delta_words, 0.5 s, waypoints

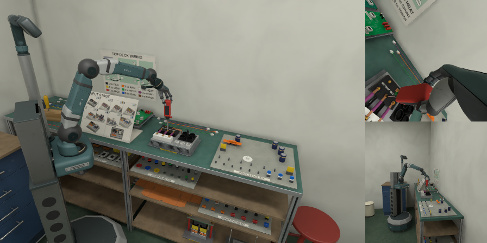R -76 588 1413, 31 93 -19, 42 5 91, 39, tips 14 16 124, 23 67 125, 6 73 124. Base. Camera 867, 2 45 89, 100 -4 0

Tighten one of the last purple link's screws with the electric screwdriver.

R left 6 up 5 away 3 tipnear 3 ccw 6 tipright 2 close 15t516543484i497480493m499481494 B500500500
